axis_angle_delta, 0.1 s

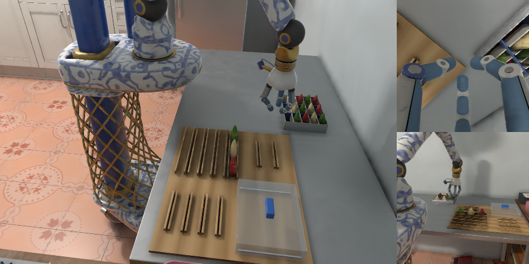R 506 -160 102, 3 13 -99, 96 27 7, 24, tips 0 -20 147, 18 10 147, -18 10 146. Base. Camera 354 -1044 629, -10 80 -60, 99 13 2

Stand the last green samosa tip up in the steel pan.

position: -4.7 -2.7 0.0; rotation: 0.30 0.86 -0.41 1.2; gripper: 2.4; thumb: 0.0 0.0 0.0; index: 0.0 0.0 0.0; middle: 0.0 0.1 0.0
base: 0.0 0.0 0.0
